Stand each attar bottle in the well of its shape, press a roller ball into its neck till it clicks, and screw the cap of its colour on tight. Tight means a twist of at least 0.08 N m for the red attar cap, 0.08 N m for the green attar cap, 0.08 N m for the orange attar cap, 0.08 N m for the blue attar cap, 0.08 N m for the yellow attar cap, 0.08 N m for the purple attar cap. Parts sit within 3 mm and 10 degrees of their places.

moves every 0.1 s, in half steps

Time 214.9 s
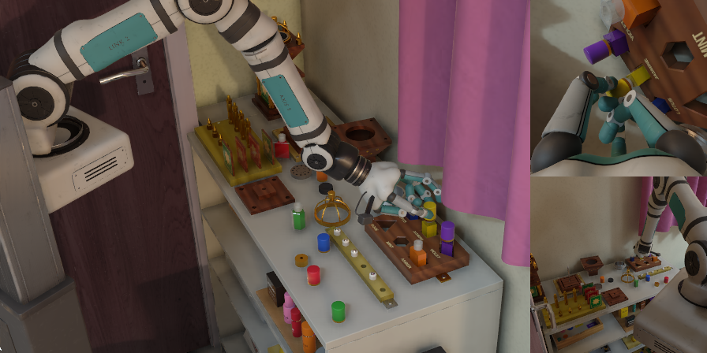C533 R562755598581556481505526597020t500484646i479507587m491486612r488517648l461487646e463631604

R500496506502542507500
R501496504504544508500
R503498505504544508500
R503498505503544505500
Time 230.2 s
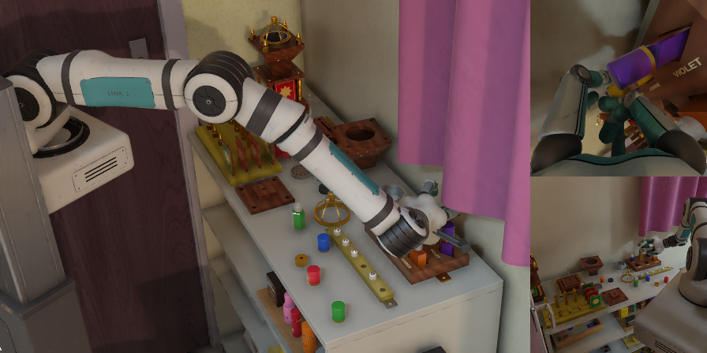C533 R564755596536546581407527525030t500474647i478507587m491486611r485521647l461487646e467661569

Rt500510500r506492500
hold
hold
Rt500505499r504495499
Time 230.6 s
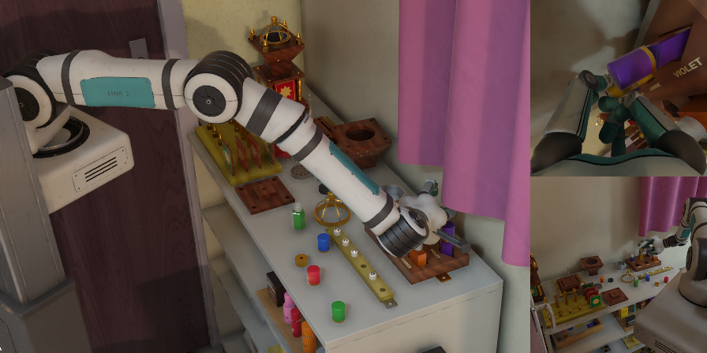C533 R564755596536546581407527526022t500481648i478507587m491486611r488517648l461487646e467661569

Rt500507498r506491497
Rt500510497r508488495
Rt500512495r509486493
Rt500513493r510483490
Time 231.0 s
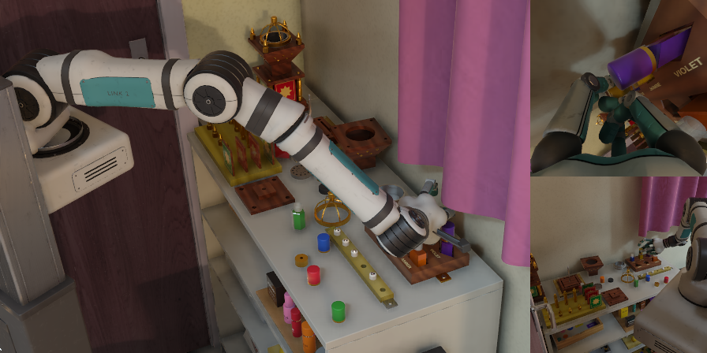C533 R564755596536546581407527526020t500483648i478507587m491486611r489517649l461487646e467661569

Rt500514491
hold
hold
hold
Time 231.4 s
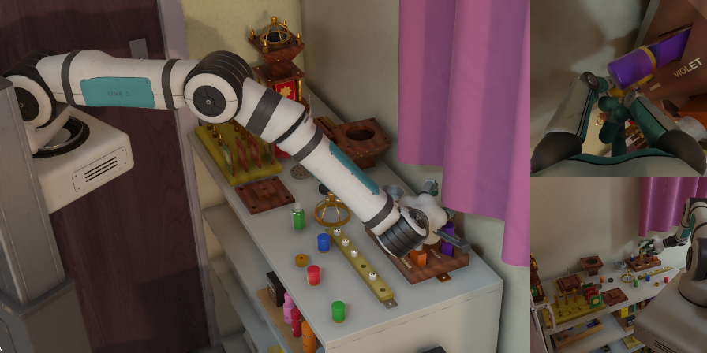C533 R564755596536546581407527526020t500484647i478507587m491486611r489517649l461487646e467661569

R496498501498510499500
R496496501496520501500
R492496504495532503500
R492496504494540504500
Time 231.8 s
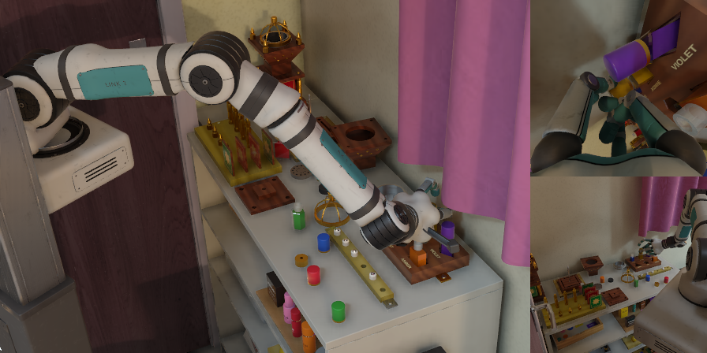C533 R564755596549548573413527541020t500484647i478507587m491486611r489518649l461487646e466652570

R492496504492542506500
R492496506492544506500
R492496506494544504500
R492498506495544503500
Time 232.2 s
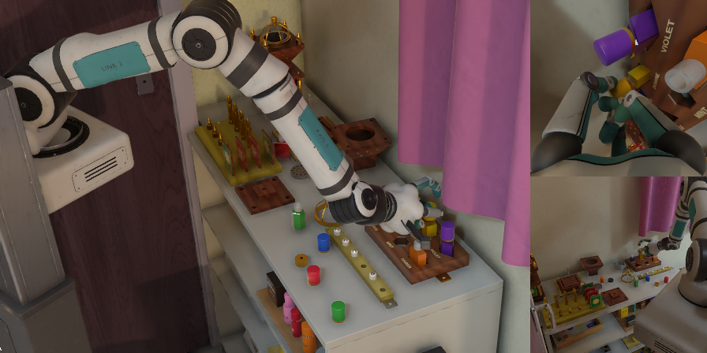C533 R563755597567553551429526566020t500484647i478507587m491486611r489518649l461487646e464639576

R494498506497546503500
R494498506499546502500
R494498506500546500500
R496498507498546499500
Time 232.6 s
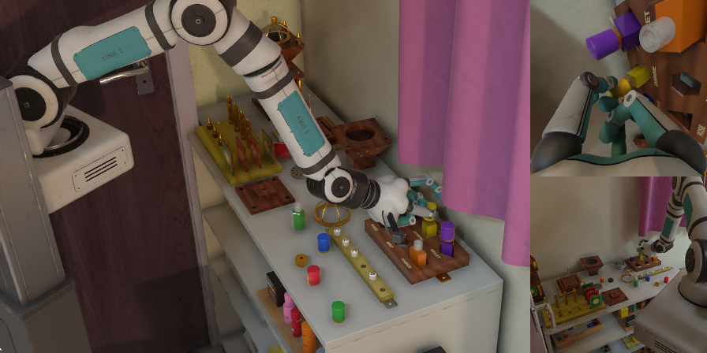C533 R562755597580555526455526586020t500484647i478507587m491486611r489518649l461487646e463632585

R496498507498546499500
R496498505500546500500
R498498506500546500500
R498498506500546500500
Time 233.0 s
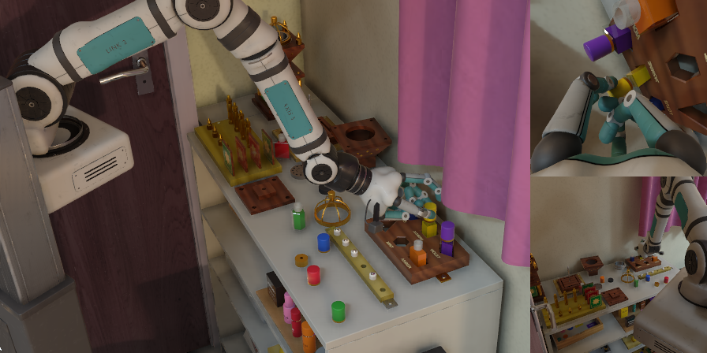C533 R562755598584555501482526595020t500484647i478507587m491486611r489518649l461487646e463630596

R498498506499546502500
R500498506499544504500
R500498506500542506500
R501496504502542507500
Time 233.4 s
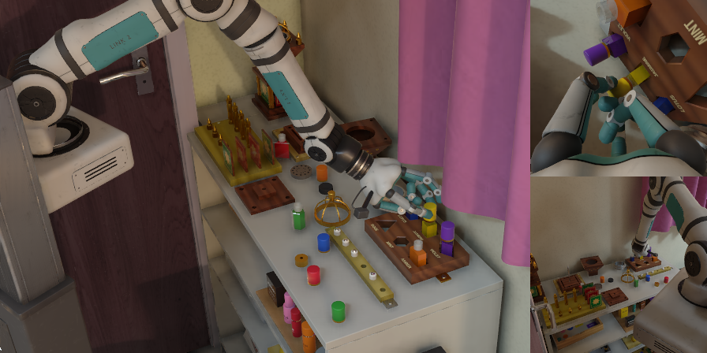C533 R562755599577558472515525596020t500484647i478507587m491486611r489518649l461487646e462631607

R501496504504542508500
R501498504504544508500
R501498504503544505500
R501498504503546505500
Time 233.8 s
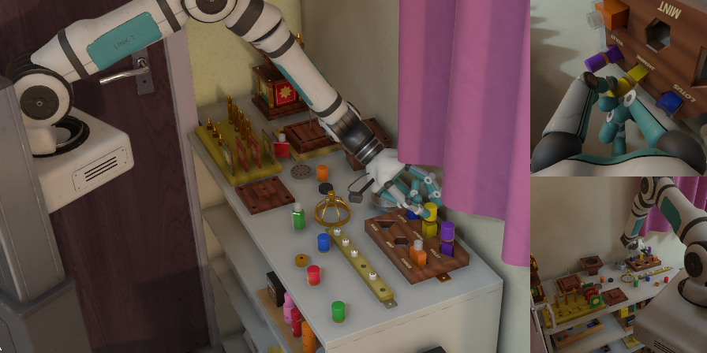C533 R562755600562562452543524587020t500484647i478507587m491486611r489518649l461487646e463635614

R501498504501546503500
R501498503500546500500
R501498503498546499500
R503500503496546499500
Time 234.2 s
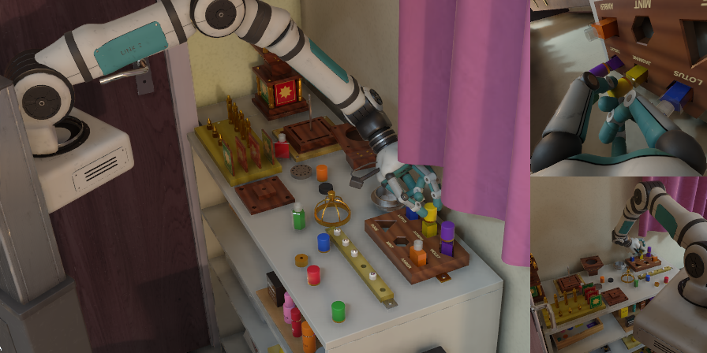C533 R563755600542562434570525567020t500484647i478507587m491486611r489518649l461487646e465644619

R501500504496540499500
R499500502496530499500
R500500500499518497500
R498498499
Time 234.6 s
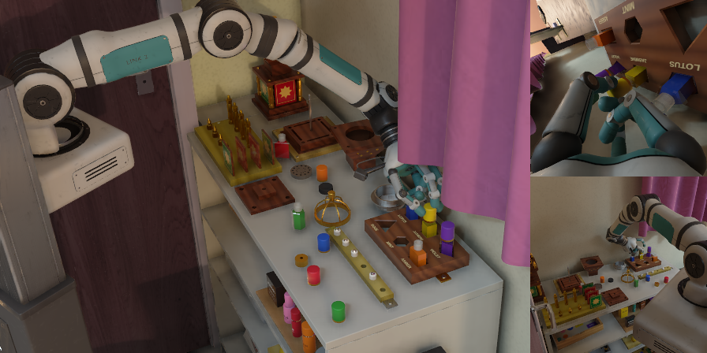C533 R563755600529560426582524552020t500484647i478507587m491486611r489517649l461487646e466656622

hold
hold
Rt500498500r499501500
Rt500485499r498503500
Rt500487497r497504500
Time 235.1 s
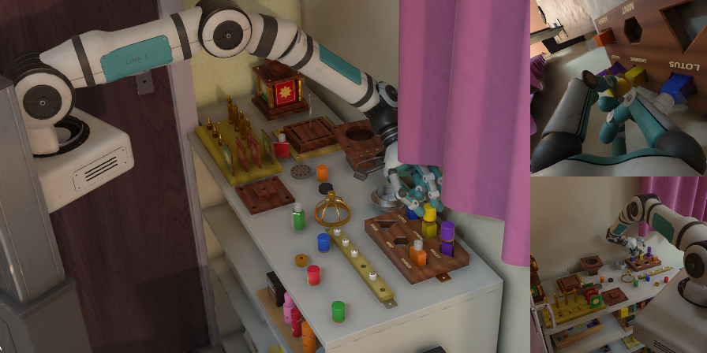C533 R563755600529560426582525552024t500480646i478507587m491486611r488519649l461487646e466656622

Rt500487497
Rt500497500r500500501
Rt500502502r500499499
Rt500505502r500499498
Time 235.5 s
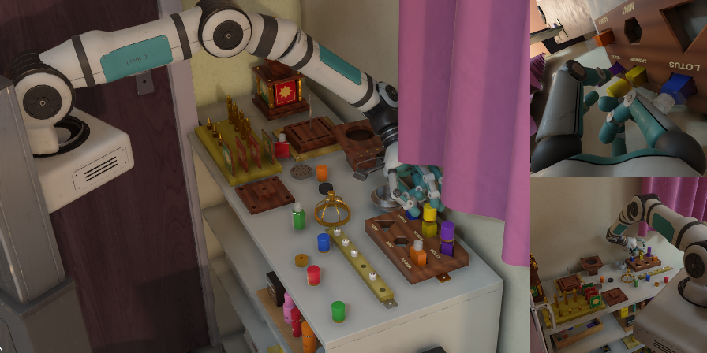C533 R563755600529560426582525552032t500470645i478507587m491486611r486521650l461487646e466656622

Rr499500497
Rt500502501
R498498499
Rr499501500
hold
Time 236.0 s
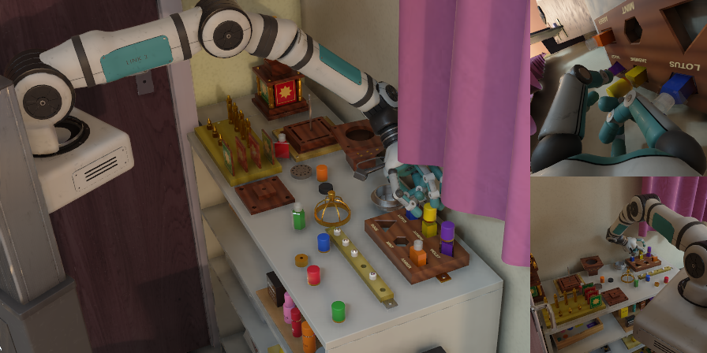C533 R563755600529560426582525552030t500474647i478507587m491486611r485521647l461487646e466656622

hold
R496498499500490500500
R495496496502478501500
R494494494503464503500
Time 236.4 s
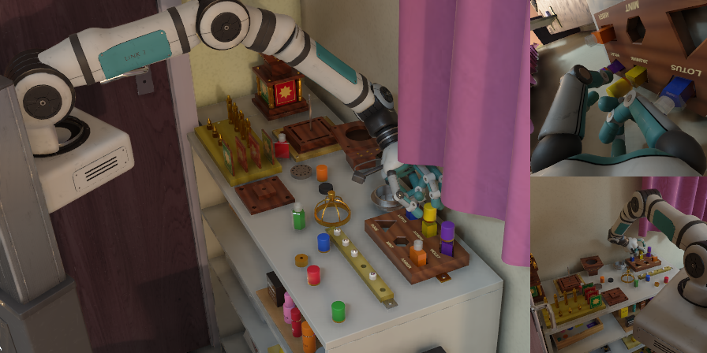C533 R563755600537561430575525561030t500474647i478507587m491486611r485521647l461487646e466652621

R494494494505452504500
R492496493504448501500
R492496493500448500500
R494498494499450497500
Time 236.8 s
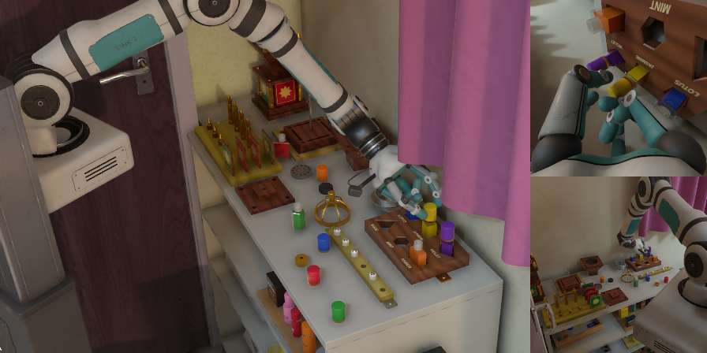C533 R562755599557562447550525583030t500474647i478507587m491486611r485521647l461487646e463637616

R494500494497454495500
R494500494496456494500
R496498494496458492500
R498498493498458493500
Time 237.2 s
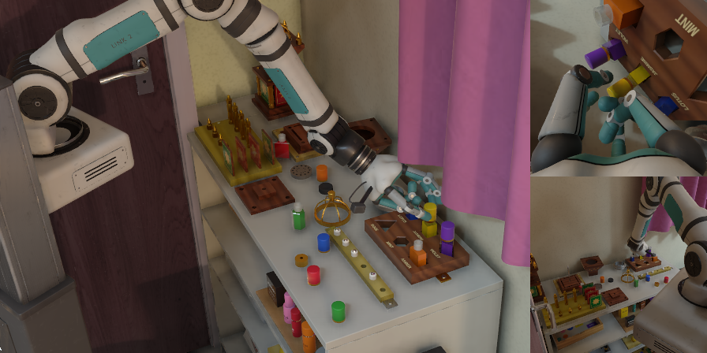C533 R562755599576558470518526595030t500474647i478507587m491486611r485521647l461487646e462632610

R498498493498458493500
R498498493498458493500
R497498495500456494500
R499498496501454496500
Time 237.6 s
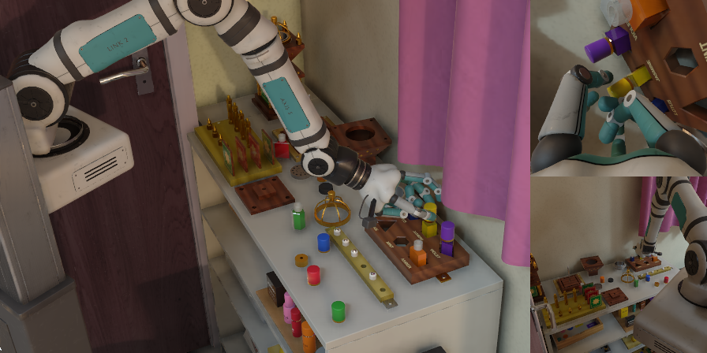C533 R562755598583555495489526596030t500474647i478507587m491486611r485521647l461487646e463630600

R500498494501454498500
R501498492500456500500
R500496494500456500500
R502496494501454498500
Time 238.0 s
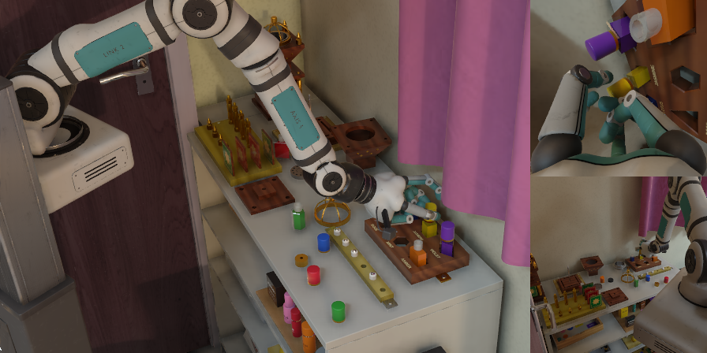C533 R562755597581555522459526587030t500474647i478507587m491486611r485521647l461487646e463631589

R502496494501454498500
R502498494501452498500
R504496495501450498500
R502498494503448497500
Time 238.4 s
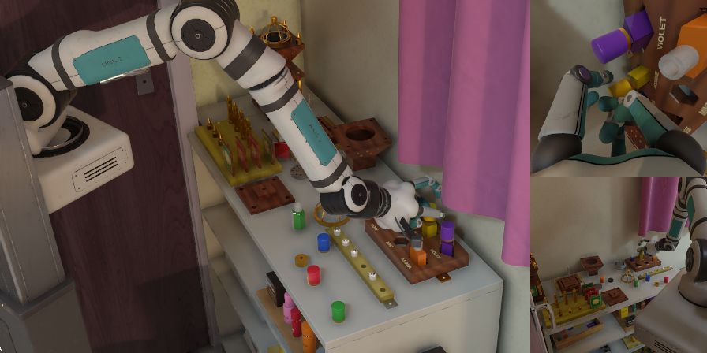C533 R563755597569554549431526568030t500474647i478507587m491486611r485521647l461487646e464636579

R502498494504448495500
R504500495506448494500
R504498495509448492500
R501500496508452494500
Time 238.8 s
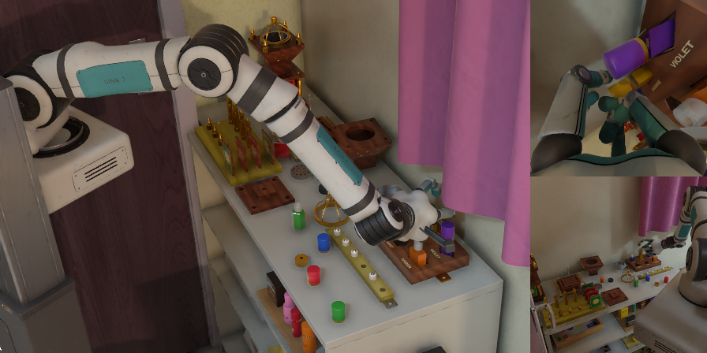C533 R564755596547548574412527539030t500474647i478507587m491486611r485521647l461487646e466649571

R501500498506462496500
R500498500503476497500
R498496499
hold
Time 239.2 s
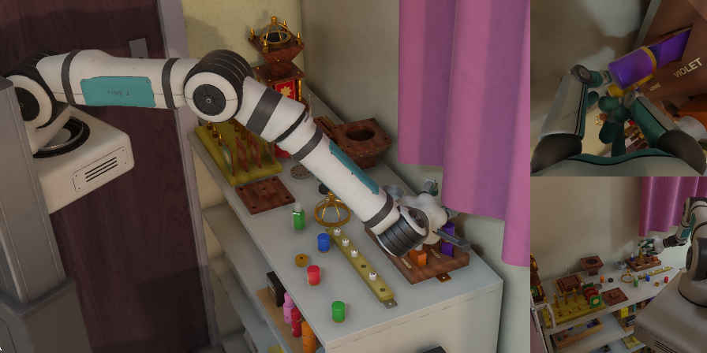C533 R564755596536546581407528526030t500474647i478507587m491486611r485521647l461487646e467660569

R497498501500500500500
hold
hold
hold
Rt500508500r504494500
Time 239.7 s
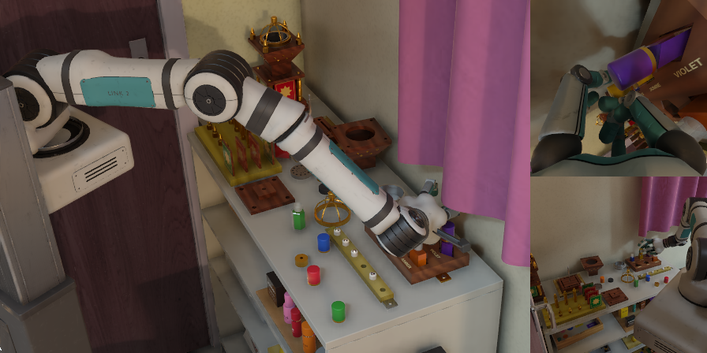C533 R564755596536546581407528526030t500474647i478507587m491486611r485521647l461487646e467660569

Rt500510500r506492500
hold
Rt500505499r504495499
R496498499t500507498r505491497
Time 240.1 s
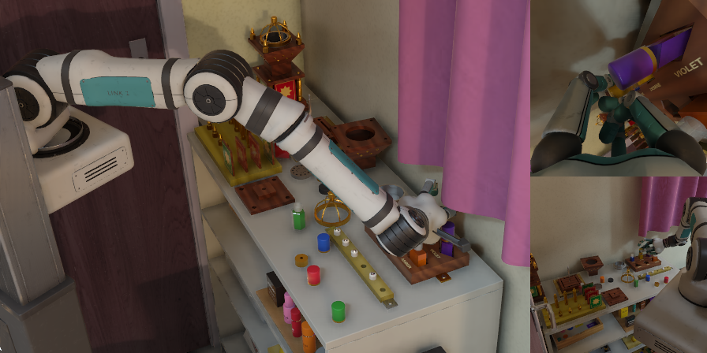C533 R564755596536546581407528526022t500481648i478507587m491486611r488517649l461487646e467660569

Rt500510496r507488494
Rt500512494r509484492
Rt500513492r510483490
Rt500514490r509482489
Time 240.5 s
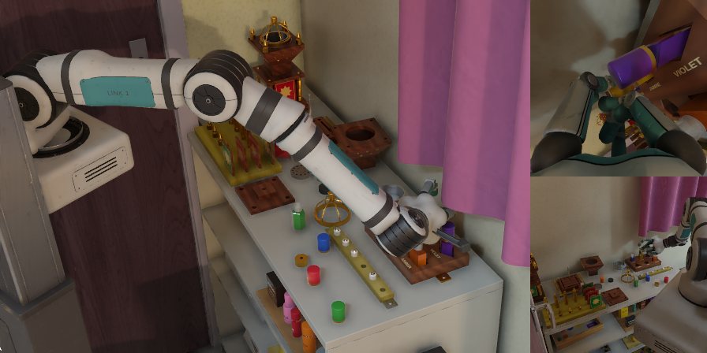C533 R564755596536546581407528526020t500483647i478507587m491486611r489517649l461487646e467660569

Rt500515490
hold
hold
R496498501498510499500
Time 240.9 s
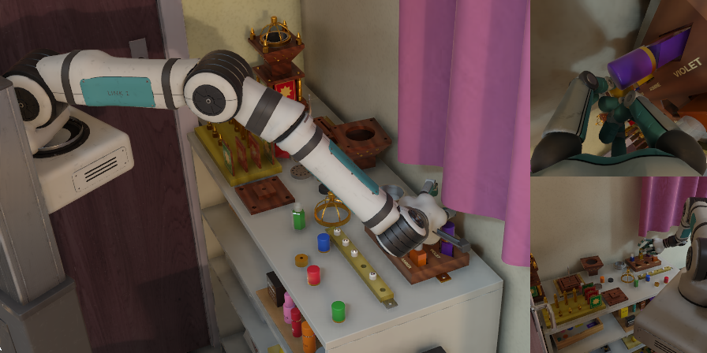C533 R564755596537546581408528526020t500485645i478507587m491486611r488518649l461487646e467660569

R495496503497520501500
R492496504495532503500
R492496504492540504500
R492496504492544506500
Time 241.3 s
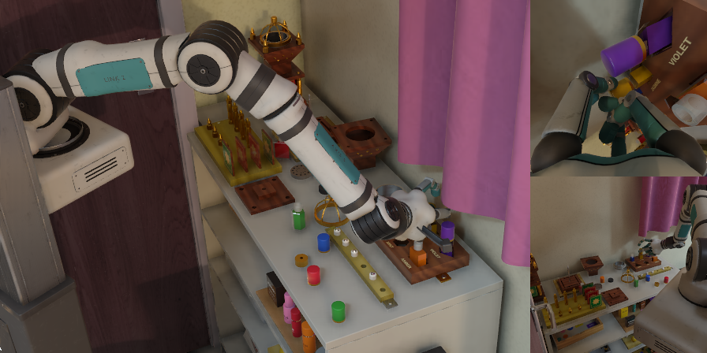C533 R563755596555550567416527548020t500485645i478507587m491486611r488518649l461487646e466648571

R492496506494544506500
R492496506494544504500
R492496506497544503500
R492496506497544501500
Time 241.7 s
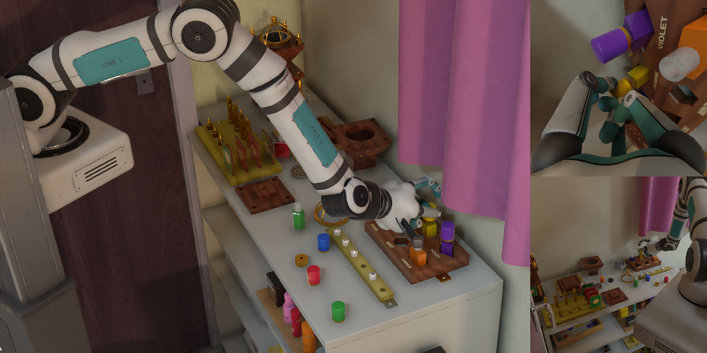C533 R563755597571554545435526572020t500485645i478507587m491486611r488518649l461487646e464636578

R494498506499544502500
R496498507500546500500
R496498505500546500500
R496498507498546499500
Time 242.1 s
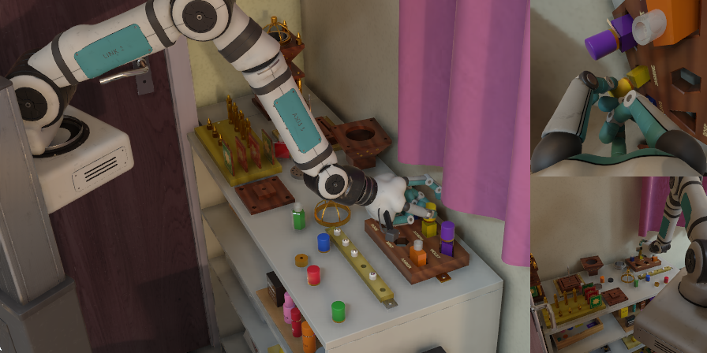C533 R562755598582554519462526589020t500485645i478507587m491486611r488518649l461487646e463631588

R496498507498546499500
R496498507500546500500
R498498506500546500500
R500498506499546502500
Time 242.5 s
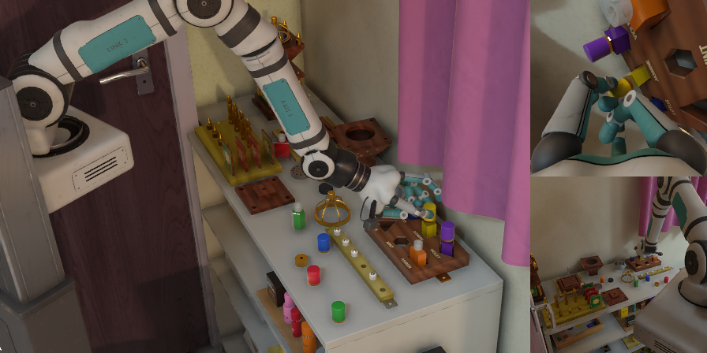C533 R562755598583555491494526596020t500485645i478507587m491486611r488518649l461487646e463630599

R500496506501544504500
R500496506500544506500
R501496504502542507500
R501496504502542507500
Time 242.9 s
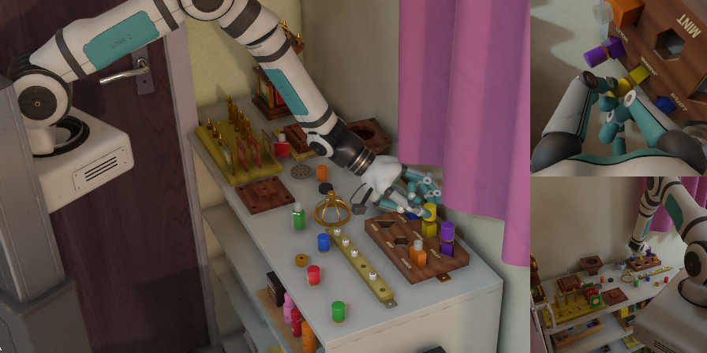C533 R562755599574559467522525594020t500485645i478507587m491486611r488518649l461487646e462631609

R503496505504544506500
R503496505504544506500
R501498504503544505500
R501498504501546503500
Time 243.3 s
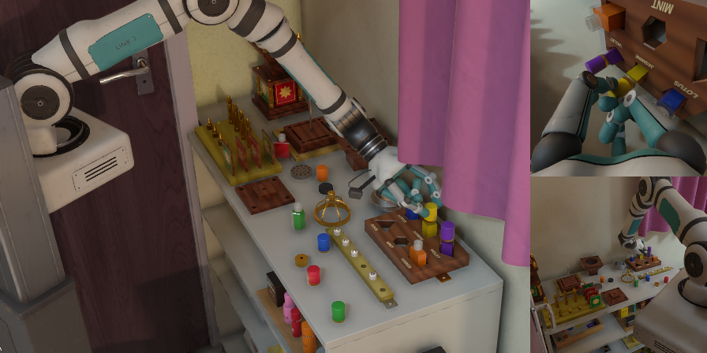C533 R563755600557563447550524583020t500485645i478507587m491486611r488518649l461487646e463636616

R501498504500546500500
R501498504498546499500
R503498503497546497500
R501500503495540496500
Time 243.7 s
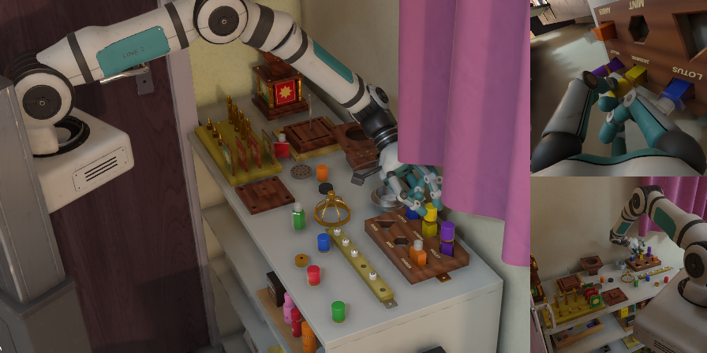C533 R563755600537561430575524561020t500485645i478507587m491486611r488518649l461487646e465648621

R499500502496530499500
R499498502498518499500
hold
hold
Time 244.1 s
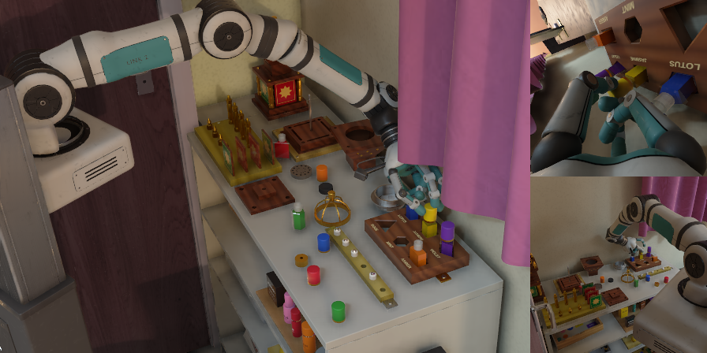C533 R563755600529560425582525552020t500485645i478507587m491486611r488518649l461487646e466657622

Rt500498501r501499499
Rt500485500r498503500
Rt500487497r497504500
Rt500487496
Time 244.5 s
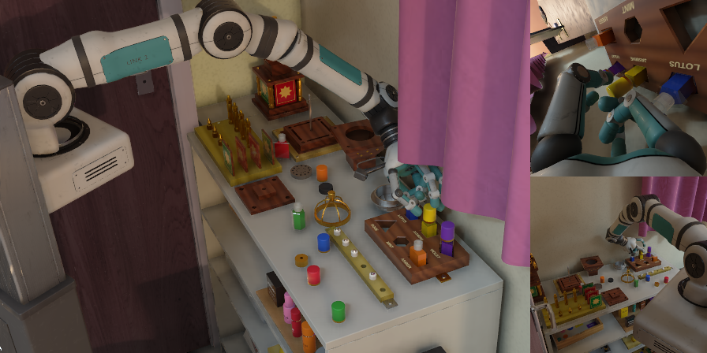C533 R563755600529560425582525552030t500473644i478507587m491486611r486521649l461487646e466657622

Rt500497500r499501499
Rt500502503
Rr500500498
Rt500503502
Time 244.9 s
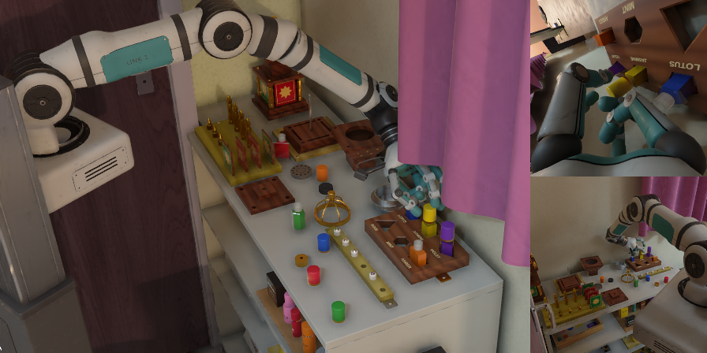C533 R563755600529560425582525552030t500473646i478507587m491486611r485521647l461487646e466657622

hold
hold
hold
R496498499502490501500
R495498496502478501500
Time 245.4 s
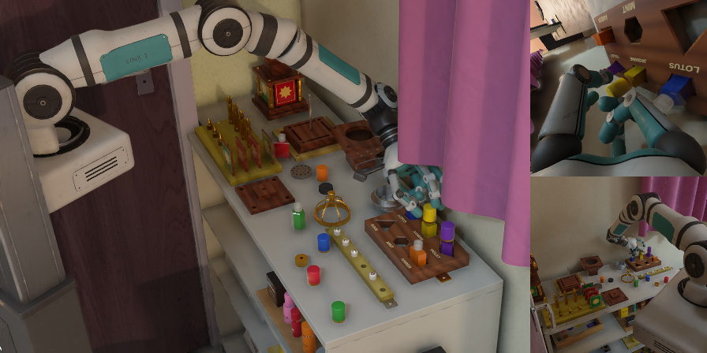C533 R563755600533560427579525556030t500474646i478507587m491486611r485521647l461487646e466655622

R494494494504464501500
R492494493506454502500
R492494493503448503500
R492496493502448501500
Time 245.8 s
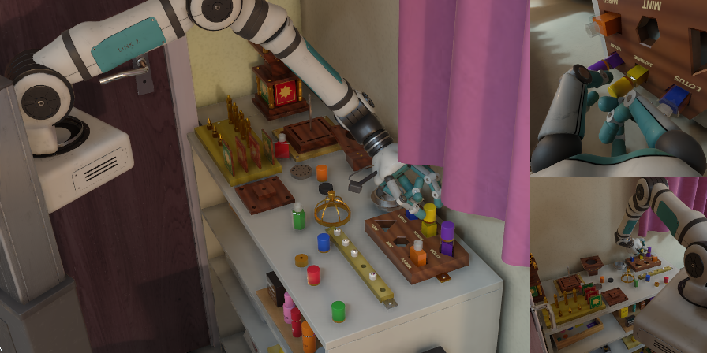C533 R562755600554562444554525580030t500474646i478507587m491486611r485521647l461487646e464640618

R492498493501450498500
R494500492497452497500
R496500492496456494500
R496498494496458492500
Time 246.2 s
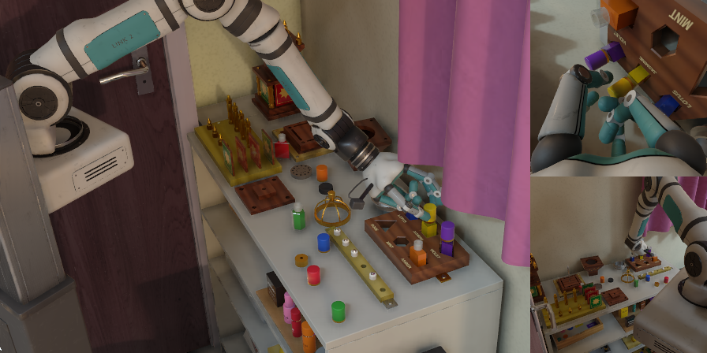C533 R562755599572560464525525593030t500474646i478507587m491486611r485522647l461487646e462632611

R496498494498460493500
R497498495498460493500
R498498493498458493500
R498498493500456494500
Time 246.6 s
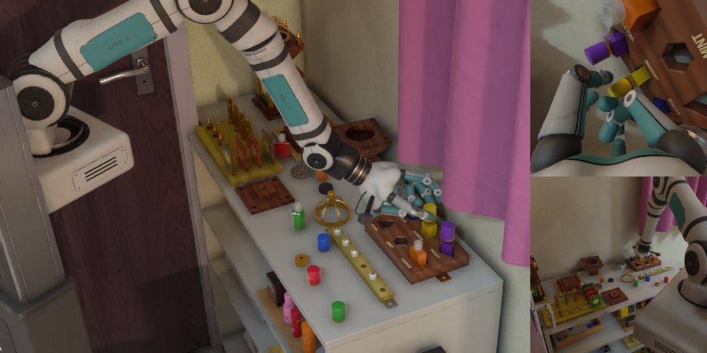C533 R562755598582556487497526596030t500474646i478507587m491486611r485522647l461487646e462630603

R500498494501456496500
R500498494501454498500
R500498494500454500500
R500496494500454500500
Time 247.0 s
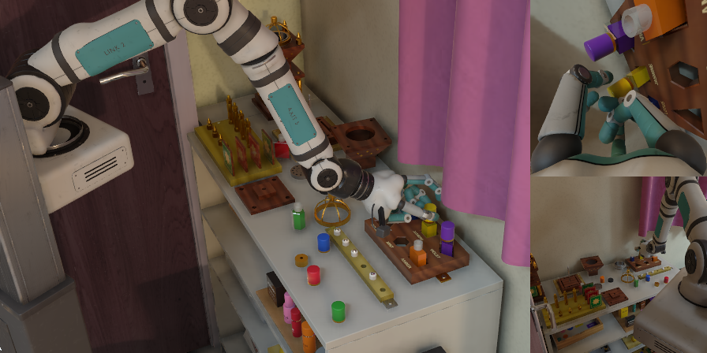C533 R562755597582555515466526591030t500474646i478507587m491486611r485522647l461487646e463630592

R502496494501454498500
R502498494501454498500
R502496494501454498500
R504496495501452498500
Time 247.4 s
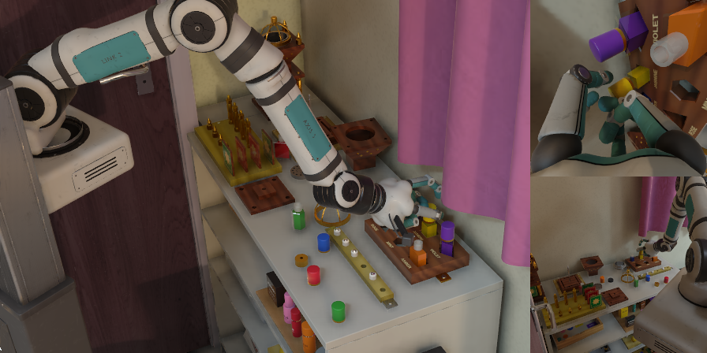C533 R563755597573555541439526574030t500474646i478507587m491486611r485522647l461487646e463634582

R502498494503448497500
R502498494504448495500
R502498494506448494500
R503498497509448492500
